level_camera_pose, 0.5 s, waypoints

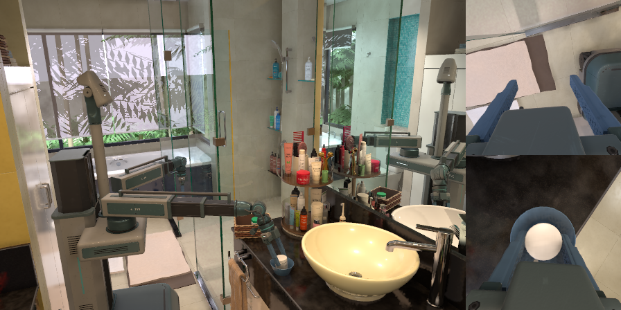R 183 824 1320, 37 88 -29, -62 0 -78, 50. L -369 852 2203, 0 100 0, 21 0 -98, 80. Camera 880, -1 26 97, 100 3 0
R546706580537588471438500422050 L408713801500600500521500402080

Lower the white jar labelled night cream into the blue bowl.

R546707580535589472438500422065
